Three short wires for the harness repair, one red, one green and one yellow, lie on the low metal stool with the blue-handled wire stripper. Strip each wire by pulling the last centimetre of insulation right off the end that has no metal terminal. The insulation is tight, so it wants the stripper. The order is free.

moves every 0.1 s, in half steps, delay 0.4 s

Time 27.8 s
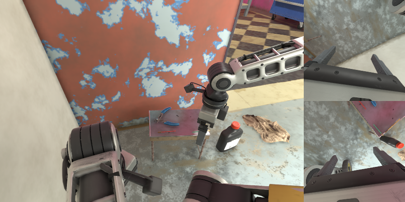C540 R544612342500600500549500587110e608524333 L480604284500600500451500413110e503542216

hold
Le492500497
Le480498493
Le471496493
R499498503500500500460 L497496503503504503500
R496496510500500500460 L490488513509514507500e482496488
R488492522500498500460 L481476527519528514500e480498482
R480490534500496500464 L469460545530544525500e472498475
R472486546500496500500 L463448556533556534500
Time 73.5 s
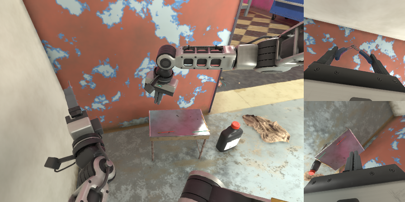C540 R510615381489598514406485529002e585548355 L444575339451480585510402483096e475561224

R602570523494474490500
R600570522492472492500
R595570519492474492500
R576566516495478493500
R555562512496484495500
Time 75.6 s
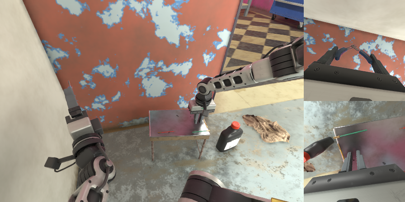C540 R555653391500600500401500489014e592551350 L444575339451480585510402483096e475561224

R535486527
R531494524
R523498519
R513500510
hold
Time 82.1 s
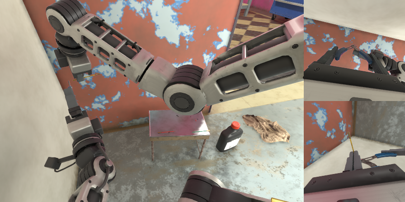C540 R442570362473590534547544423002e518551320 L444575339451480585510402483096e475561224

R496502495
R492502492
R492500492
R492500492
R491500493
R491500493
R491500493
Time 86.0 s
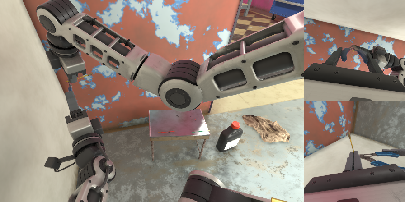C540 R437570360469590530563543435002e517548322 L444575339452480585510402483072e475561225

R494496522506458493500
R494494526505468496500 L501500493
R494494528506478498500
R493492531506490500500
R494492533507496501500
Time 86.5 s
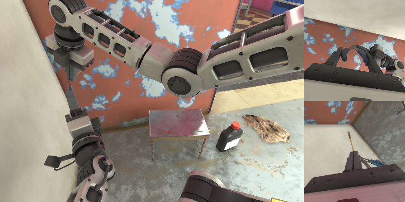C540 R436569362466593516590537478002e517544329 L443575340452481586510402484071e475561225

R495492535
R496496528
R496498506
hold
hold
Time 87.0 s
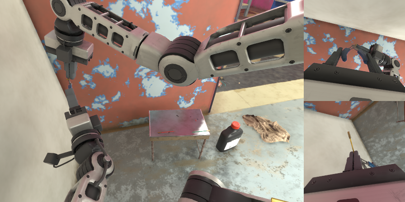C540 R434569364466593511594535494002e516540332 L443575341452482586509402485071e475560226

hold
R506502508502498499500
R516506517504492498500
R539518525507476495500
R562534529511460489500
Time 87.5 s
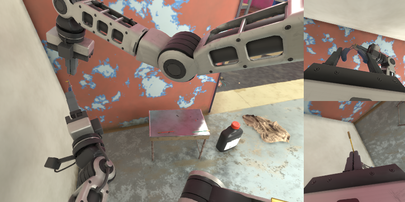C540 R434568368465593514593536493002e516539333 L444575339451480585510402483072e475561224

R586550530515444485500
R599560524519430483500
R604566522521424483500
R606566521521422483500
R606566521518422482500
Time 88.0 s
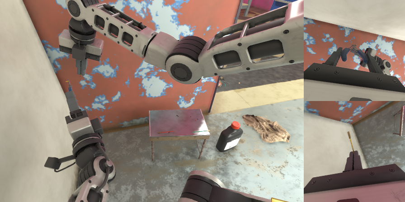C540 R444573373467594513594530516002e526546338 L444575339451480585510402483072e475561224

R606566521517422482500
R604566522515422483500
R604564522515422485500
R606564521514422486500
R606566521511422485500
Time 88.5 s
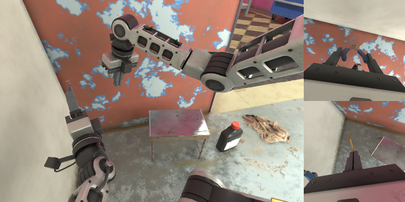C540 R472591379475596510562508578002e552556346 L444575339451480585510402483072e475561224

R604566522509420485500
R604564522509420485500
R607564523510420487500
R606566521508420488500
R606566521505420487500
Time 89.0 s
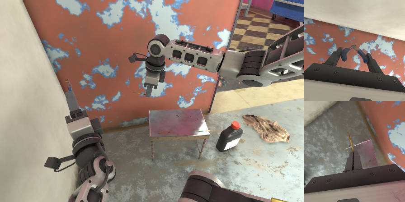C540 R500608385483598506495493600002e577554351 L444575339451480585510402483072e475561224

R606564521504420488500
R606564521502420490500
R604564522502420490500
R604564522502420490500
R600564522501422491500
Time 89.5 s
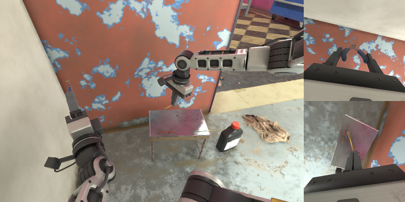C540 R529626391491600503428491569002e593547353 L444575339451480585510402483072e475561224

R580562517499436492500
R556558509500454494500
R530548505499474498500
R512538502
R501522502502498499500
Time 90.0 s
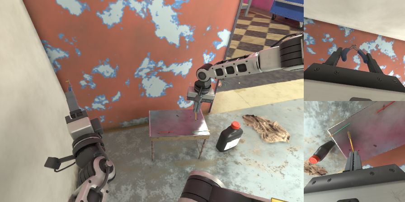C540 R554642396498600501401497511002e596546352 L444575339451480585510402483072e475561224

R500510500
R500504500
R500502500500500500514
hold
hold
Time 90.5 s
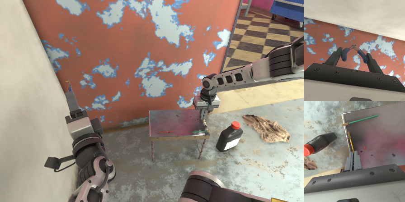C540 R562653398500600500401500489002e590552350 L444575339451480585510402483072e475561224

hold
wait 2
R500490500
R497478499
R486460497501504502500
R466444492501508502500
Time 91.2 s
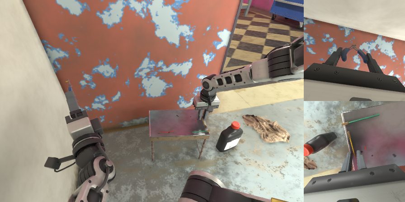C540 R562654397500600500401500489016e590552350 L444575339451480585510402483072e475561224

R440436486503514503500
R417434478507520506500
R403432475508524508500
R399432475506526508500
R395432476506528508500
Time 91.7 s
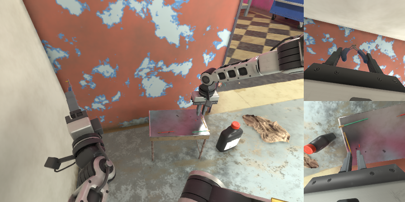C540 R555642396499600502400499495016e597546352 L444575339451480585510402483072e475561224

R394432474506528510500
R396432474506526510500
R396434474506526510500
R396434474505526511500
R396432474505526511500
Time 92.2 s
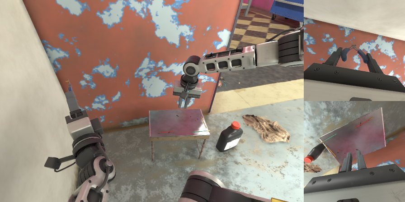C540 R528624389492599510402491518016e593545355 L444575339451480585510402483071e475561225

R396432474505526511500
R396432474505526511500
R396432474503526512500
R397432476503526512500
R397432476503524512500
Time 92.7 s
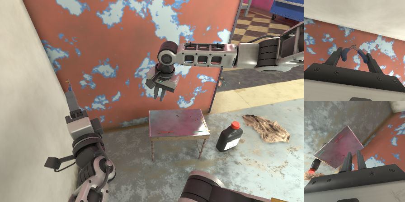C540 R503607383487598517409481538016e582549355 L444575339451480585510402483071e475561224

R396434474503524514500
R396432474503524514500
R396432474503524514500
R396432474503524514500
R396432474503524514500
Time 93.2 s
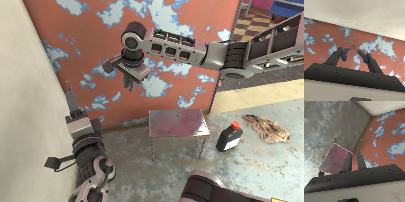C540 R472587375480595524425469559016e553551351 L444575339451480585510402483072e475561224

R400436472502522514500
R407444469502520514500
R420462464502514510500
R436480459502508506500
R458498461
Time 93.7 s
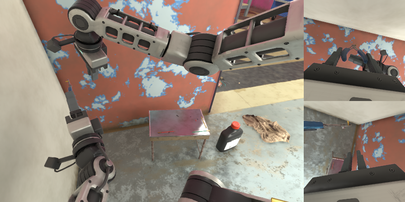C540 R447571369475592531443460572016e531544345 L444575339451480585510402483072e475561224

R478510463
R499518470
R510520476
R511516485
R509510490
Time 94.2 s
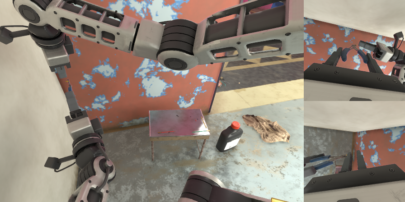C540 R430565358473590535452456576016e514534334 L444575339451480585510402483071e475561224

R505504496
hold
hold
hold
R498502501
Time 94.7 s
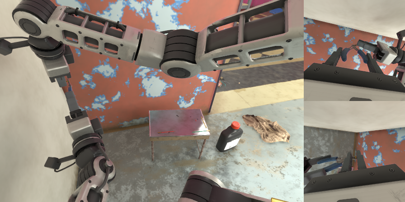C540 R432568354473590535452456576016e516538333 L444575339451480585510402483072e475561224

R499506503
R500508504
R500510506
R502506506
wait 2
R500500500
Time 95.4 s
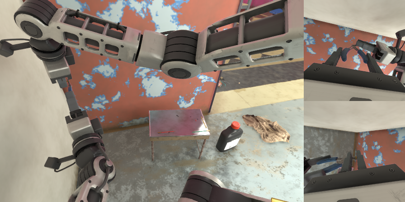C540 R431569355473590534452456576016e516538333 L444575339451480585510402483071e475561224

R500500500498500501485
hold
R500500500500500500500
R501500497 L498498501500500500490
L498498501500500500490
L498500501500500500490
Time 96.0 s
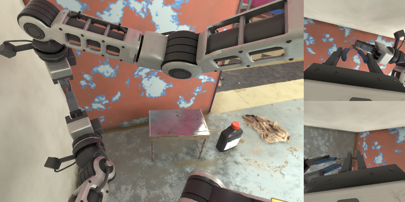C540 R432570356472590534452456576002e517539334 L444575339452480585510402483068e475561224

L499500503
hold
hold
hold
hold
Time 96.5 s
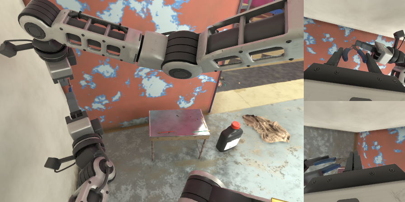C540 R432570356472590534452456576002e517539334 L444575339452480585510402483067e475561224

R499500498 L498498501500500500509
R498500501 L498498501500500500510
R500498500
L500500500500500500493
hold
hold
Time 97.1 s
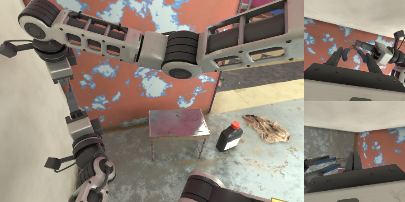C540 R432570356473590534452456576002e517538334 L444575339452480585510402483077e475561224

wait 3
R501502497 L500500500500500500506
hold
L500500500500500500505
R502500499
R501500497 L501500502500500500504
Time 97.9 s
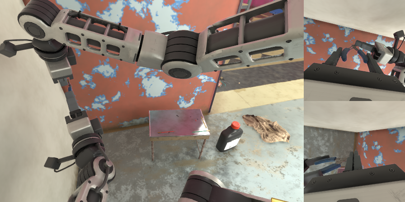C540 R432570356473590534452456576002e517539334 L444575339452480585510402483074e475561224

R501502497
L500500500500500500504
R498500496
R495500493 L500500500500500500504
R490500491
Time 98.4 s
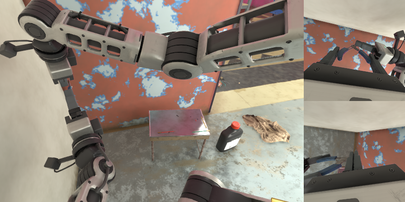C540 R432570355473590534452456576002e517539334 L444575339452480585510402483088e475561224

R487500490
R491498493 L500498500
hold
hold
hold
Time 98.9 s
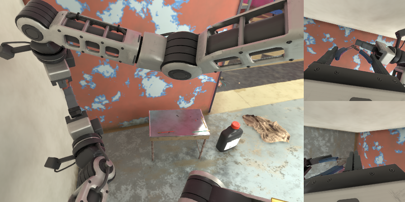C540 R431570354473590534452456576002e516539333 L444575339452481585510402483096e475561224

R498492505
R494482511
R495472519
R501466528
R518474538500502500500
R534486540498504501500
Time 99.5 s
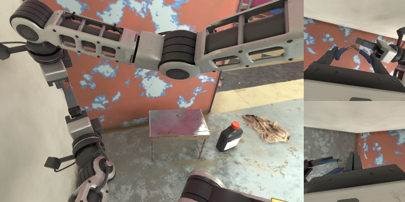C540 R429569354473590534452456576002e514536332 L444575339452481585510402483096e475561224

R556510537493518505500
R572528533487536510500 L500500500
R588550529477556514500
R596562523473570518500
R601570519473578518500
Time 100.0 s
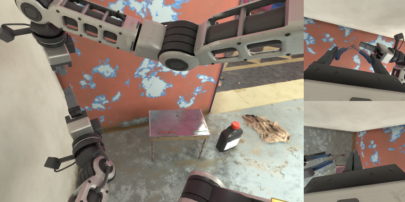C540 R434563362473590534454457578002e519537338 L444575339452481585510402483096e475561224

R603572518473582518500
R605572517472584516500
R602572516474584515500
R602572516475584513500
R602572516475584513500
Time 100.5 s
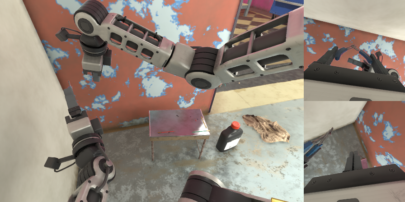C540 R459578369477593529513474596002e539556339 L444575339452481585510402483096e475561224

R602572516477584512500
R602572516478584509500
R603572518479586507500
R602570516481586506500
R602570516483586505500
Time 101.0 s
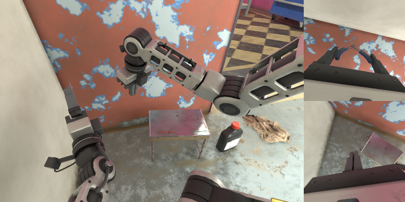C540 R486597373483596520579501561002e557569329 L444575339452480585510402483096e475561224

R602570516484586504500
R603572518484588502500
R605572517486588502500
R602570516487586499500
R602570516488586498500
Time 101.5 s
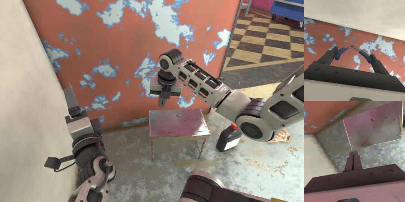C540 R511615377489599513599512492002e566575319 L444575339452481585510402483096e475561224

R600568517488586498500
R596568517490582496500
R577566514494566496500
R556560509497548497500
R531548507498526496500
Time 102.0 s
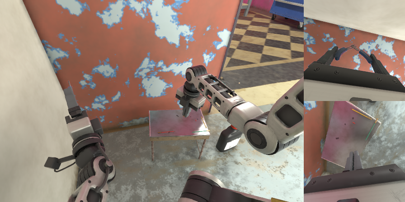C540 R542636382496600505555506417002e568576312 L444575339452481585510402483096e475561224

R512536504499510498500
R502522499
R500512500
hold
R500500500500500500512
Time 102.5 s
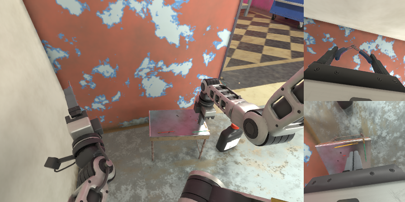C540 R557652385500600500512500401002e568575317 L444575339452481585510402483096e475561224

hold
R500500500
hold
hold
hold
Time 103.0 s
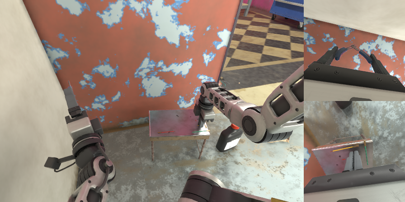C540 R557654385500600500511500401014e568575318 L444575339452481585510402483096e475561224

R500492500
R500484500
R500488500e512500497
Re523498503
R500500500500500500506e526498506
R494490492e519502494
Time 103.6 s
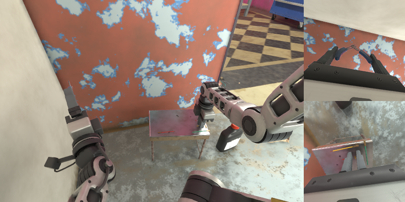C540 R557653385500600500511500401014e568575317 L444575339452481585510402483096e475561224

R491476482
R481474469
R474484459
R476494462
R484500472
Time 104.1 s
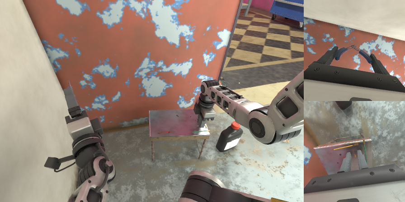C540 R557651385500600500512500401020e573575317 L444575339452481585510402483096e475561224

R491502484
hold
hold
hold
R498508501500500500491
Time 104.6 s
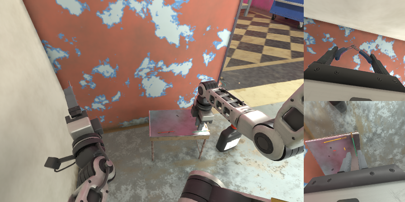C540 R552647376500600500511500401020e572577308 L444575339452480585510402483096e475561224

R498518501
R498528501
R500530500
R500522500
R500512500
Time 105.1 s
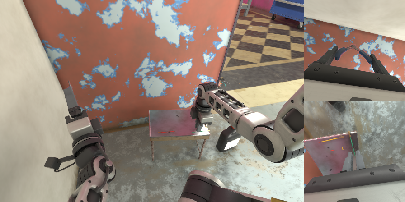C540 R551649375500600500511500401011e571577308 L444575339452481585510402483096e475561224

R500506500
hold
R500502500500502500489
hold
R500502500500500500500
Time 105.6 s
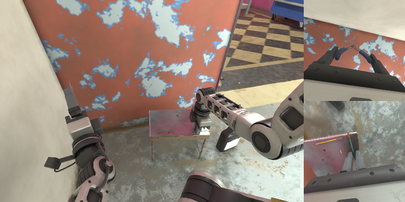C540 R551654375500600500511500401011e571577309 L444575339452481585510402483096e475561224

hold
hold
hold
hold
hold
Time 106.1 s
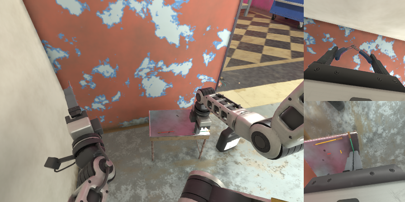C540 R551654375500600500511500401002e570577309 L444575339452480585510402483096e475561224

R500492500
R497480499
R486460497501498502500
R471444497503496501500
R446432496506494504500e505502491
R422428493507490506500e513500501
R407426491509488507500e503500507
R401426491509488507500e480498504
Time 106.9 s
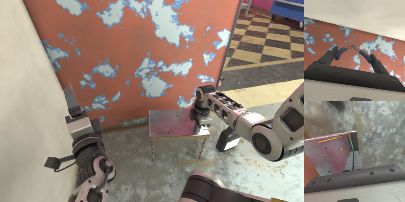C540 R549648375499600501512501401002e570577307 L444575339452480585510402483096e475561224

R401426491509488507500e477498514
R400426489509486507500e474496521
R401426491511486506500e463494520
R399424492511488506500e448492515
R400426489509488507500e441488516
